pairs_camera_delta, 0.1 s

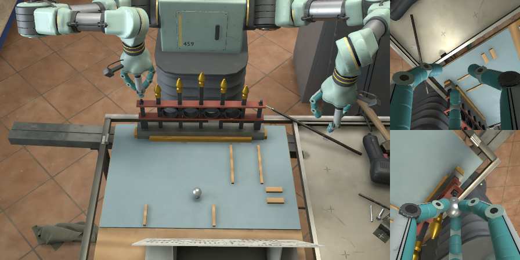R -166 -126 1325, 0 64 77, -16 -76 63, 17, tips 0 -17 145, 11 7 144, -16 10 145. L 368 -31 1210, 0 64 77, -8 77 -63, 46, tips 0 31 147, 27 -15 147, -27 -15 146. Base. Camera 1186, 0 -64 -77

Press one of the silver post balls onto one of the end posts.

R: position x=+1 y=+0 z=+0 grip=-15 thumb thumb_x=+0 thumb_y=+24 thumb_z=-15 index index_x=-27 index_y=-15 index_z=-21 middle middle_x=+30 middle_y=-20 middle_z=-23 | L: position x=+0 y=+0 z=+0 rotation rx=+0.0 ry=-0.1 rz=-0.1 thumb thumb_x=+0 thumb_y=+0 thumb_z=+0 index index_x=+0 index_y=+0 index_z=+0 middle middle_x=+0 middle_y=+0 middle_z=+0 | base forward=+0 left=+0 turn_left=+0.0
